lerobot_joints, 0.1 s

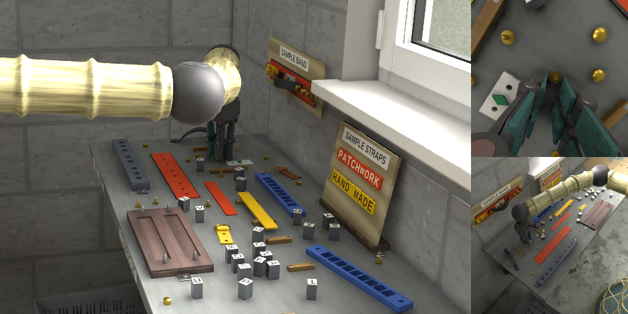R joints 86 16 87 80 -93 -86 50, 820 84 19, 0 0 -100, -24 97 0, 18. Torso joints 497. Camera 88 -1552 612, 41 86 -32, 91 -42 4
{"j1.pos": 86.1, "j2.pos": 16.0, "j3.pos": 87.4, "j4.pos": 79.9, "j5.pos": -93.1, "j6.pos": -85.9, "j7.pos": 50.2, "grip.pos": 16, "t1.pos": 497.0}

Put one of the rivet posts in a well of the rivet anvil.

{"j1.pos": 86.1, "j2.pos": 16.0, "j3.pos": 87.5, "j4.pos": 80.0, "j5.pos": -93.1, "j6.pos": -85.9, "j7.pos": 50.2, "grip.pos": 0, "t1.pos": 497.0}
